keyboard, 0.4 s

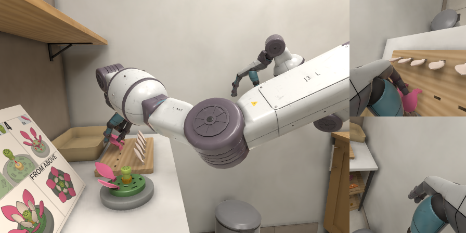R 353 130 1072, 0 100 0, -66 0 75, 119, tips 21 -14 152, 30 130 154, 6 130 155. L -247 259 808, -47 88 -5, -45 -29 -84, 26, tips 22 -27 153, 22 -90 154, 9 -55 79. Base. Camera 1151, -1 21 98, 100 2 0

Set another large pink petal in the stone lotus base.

L> d31 r20 s59 i1 e28 j2 x15
